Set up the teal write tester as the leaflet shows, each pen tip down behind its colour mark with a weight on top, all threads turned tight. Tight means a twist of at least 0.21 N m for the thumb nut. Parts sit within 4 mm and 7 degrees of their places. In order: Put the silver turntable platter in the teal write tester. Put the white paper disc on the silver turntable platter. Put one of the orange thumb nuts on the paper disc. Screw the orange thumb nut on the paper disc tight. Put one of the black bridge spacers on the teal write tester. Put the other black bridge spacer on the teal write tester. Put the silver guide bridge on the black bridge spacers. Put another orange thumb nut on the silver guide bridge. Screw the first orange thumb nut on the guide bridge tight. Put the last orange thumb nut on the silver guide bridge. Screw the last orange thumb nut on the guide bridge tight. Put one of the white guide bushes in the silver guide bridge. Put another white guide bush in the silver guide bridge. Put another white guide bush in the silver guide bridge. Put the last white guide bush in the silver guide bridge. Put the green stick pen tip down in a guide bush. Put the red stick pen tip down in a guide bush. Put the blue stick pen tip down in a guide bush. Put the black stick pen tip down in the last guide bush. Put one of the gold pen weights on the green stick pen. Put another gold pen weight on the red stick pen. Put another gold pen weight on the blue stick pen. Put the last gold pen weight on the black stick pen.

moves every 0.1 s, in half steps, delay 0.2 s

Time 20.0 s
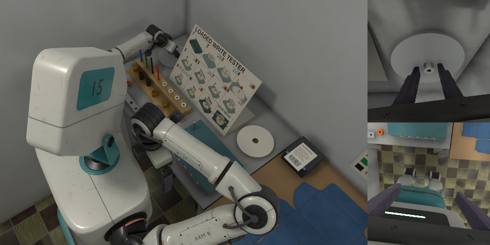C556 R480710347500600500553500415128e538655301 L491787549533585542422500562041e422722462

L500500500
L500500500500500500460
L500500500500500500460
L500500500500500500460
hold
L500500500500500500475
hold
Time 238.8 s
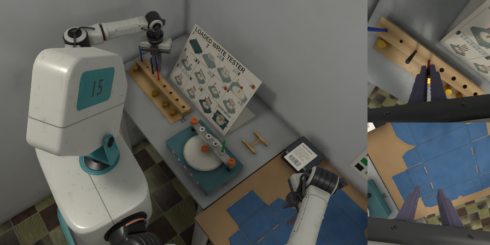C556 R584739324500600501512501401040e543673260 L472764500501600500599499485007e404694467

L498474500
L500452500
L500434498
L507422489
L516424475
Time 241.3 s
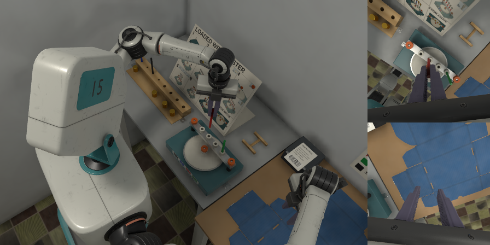C556 R584739324500600501512500401040e543673260 L530729409499600500599501485007e463672440

L512498484
L503500495
hold
hold
L500506498
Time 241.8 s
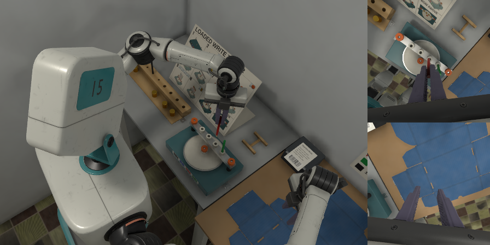C556 R584739324500600501512501401040e543673260 L534728404500600500599501485007e467672436

L500514492498500500500
L499524487
L499530487496500499500
L498534491
L498536498
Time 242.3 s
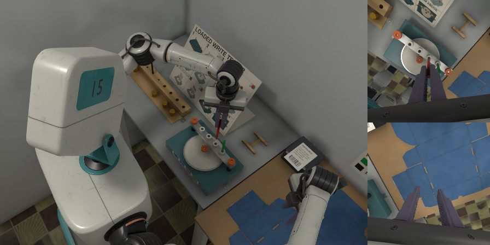C556 R584739324500600501512501401040e543673260 L534733402500600499599500485007e467674437

L500548500
L502558502
L500556502
L500544500
L500528500
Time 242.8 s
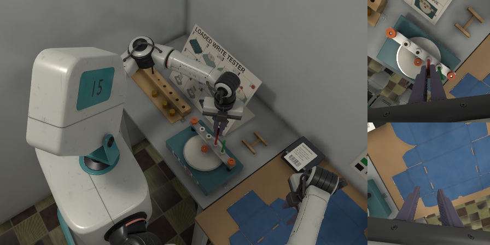C556 R584739324500600501512501401040e543673260 L533746401500600498599500485007e468680439

L500516500
hold
hold
L500500500500500500517
hold
hold
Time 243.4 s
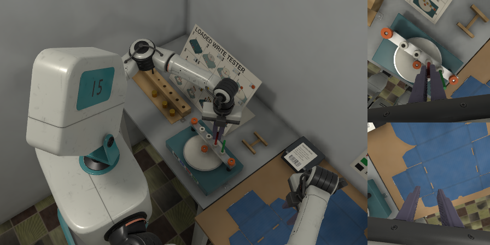C556 R584739324500600501512501401040e543673260 L533750401500600498599500485007e468682439

hold
hold
hold
hold
L500488500
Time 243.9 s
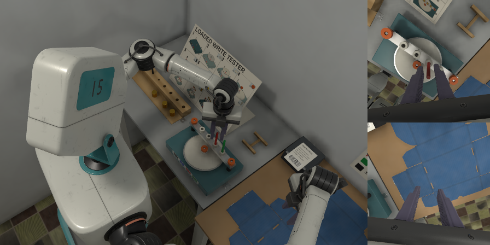C556 R584739324500600501512501401040e543673260 L533751401500600498599500485024e468682439

L500476500
L500454500
L500438500500498500500
L494424509500496500500
L487422522502494500500
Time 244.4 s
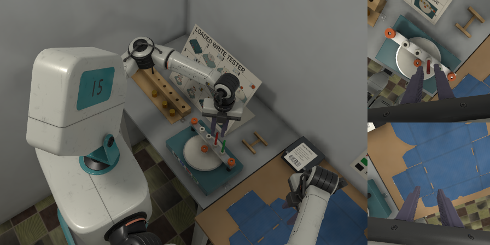C556 R584739324500600501512501401040e543673260 L533741402500600498599499486024e467678438

L468446550502492500500
L450474575500490500500e441484550
L443494589500490500500
L441498589500490502500
L441500587500490502500
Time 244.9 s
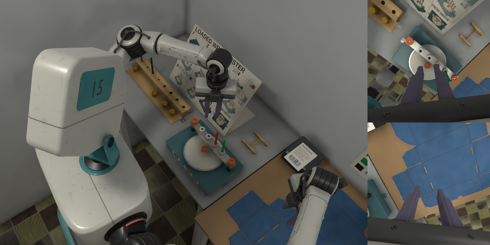C556 R584739324500600501512501401040e543673260 L524729417501600499600499494024e455672448

L443500588500490502500
L443500589502490502500
L441502589502490500500
L441500589502490500500e430506527
L443500589502490502500e438506521
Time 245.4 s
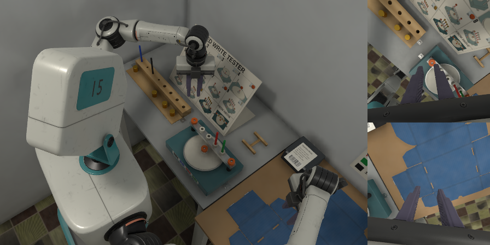C556 R584739324500600501512501401040e543673260 L508729441501600499600499503024e435676459

L443500589500490502500e441508517
L443502589500490500500
L443500589502492500500
L443500588502492500500
L443502588502490500500
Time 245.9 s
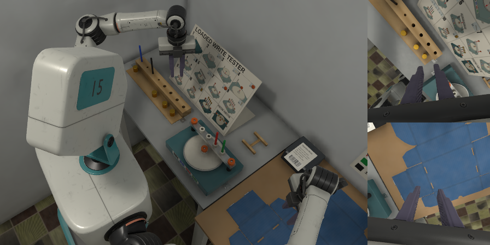C556 R583739324500600501512501401040e543673260 L492729465500600499599500512024e418679464

L441506587502490502500
L443514588502490502500
L443522588502490500500
L444528586502490500500
L446532584502490500500
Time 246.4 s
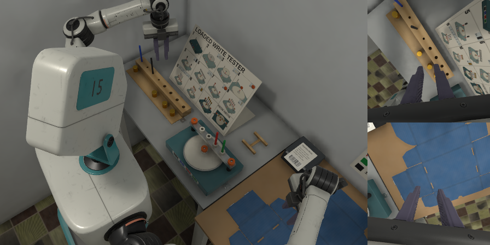C556 R584739324500600501512501401040e543673260 L476732489500600499598500521024e407684466

L448536583502490500500e484508500
L446538582502490500500
L446538584502490500500
L446540584502490500500
L449536579502490500500
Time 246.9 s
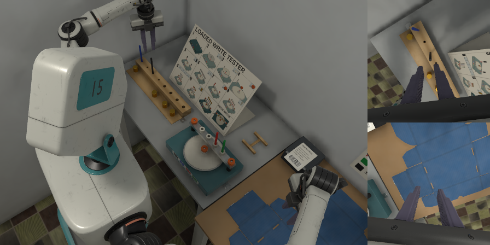C556 R584739324500600501512501401040e543673260 L461742512500600499595500531024e403687466

L455532572502492500500
L467524554502494500500
L480516534502496500500
L492506517
hold
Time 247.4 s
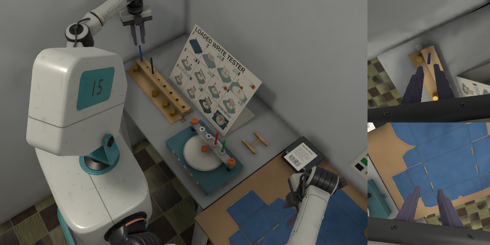C556 R584739324500600501512501401040e543673260 L450750529500600500593500537024e409689466

hold
hold
L502508500
L504520501
L504534501
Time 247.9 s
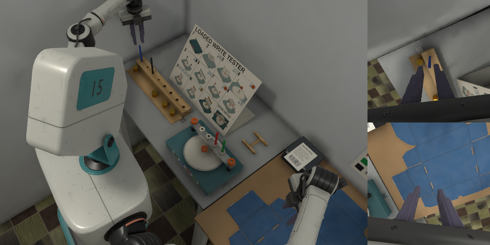C556 R584739324500600501512501401040e543673260 L449751530500600500593500537024e409690467

L502542500
L500544498
L500540498
L500530500
L500520502
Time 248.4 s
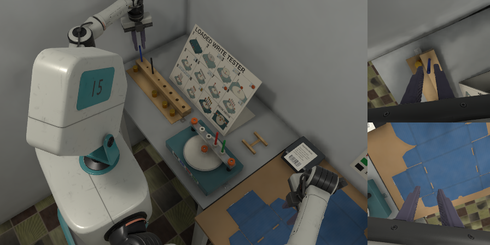C556 R584739324500600501512501401040e543673260 L450761529500600500593500537024e408694467

hold
hold
hold
L500500498500500500496
hold
hold
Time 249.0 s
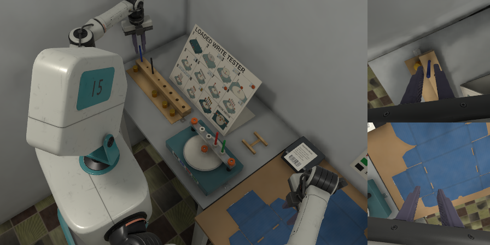C556 R584739324500600501512501401040e543673260 L450764530500600500593500537024e408695467

hold
hold
L500500500500500500496
hold
L500500500500500500496
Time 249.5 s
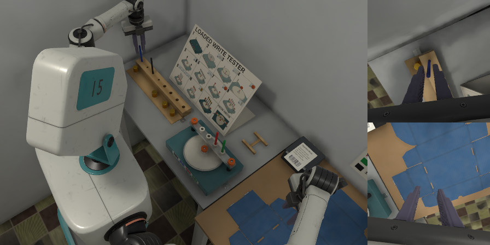C556 R584739324500600501512501401040e543673260 L450764529500600500593500537016e408695467

hold
L500500500500500500497
hold
L500500500500500500497
hold
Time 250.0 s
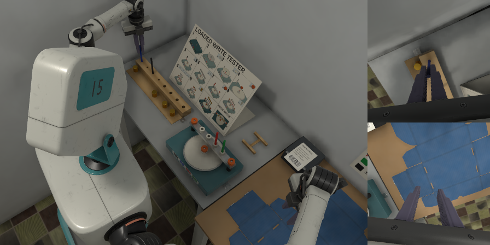C556 R584739324500600501512501401040e543673260 L450764529500600500593500537009e408695467

hold
hold
hold
L498490500
L498476500
L498456500
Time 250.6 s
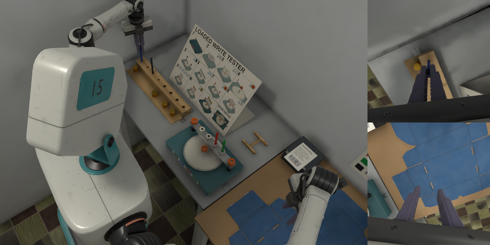C556 R584739324500600501512501401040e543673260 L450764530500600500593500537007e408694467

L500438498
L502428490
L505428479
L508450448e458480497
L516474420
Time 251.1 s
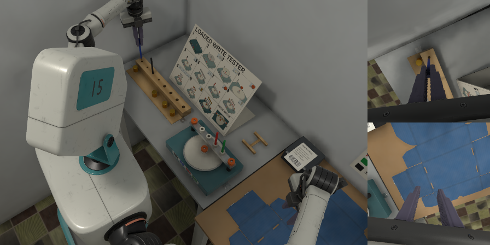C556 R584739324500600501512501401040e543673260 L450749528500600500593500537007e407689466

L524490405
L533494401
L543492403
L552488407
L557486411
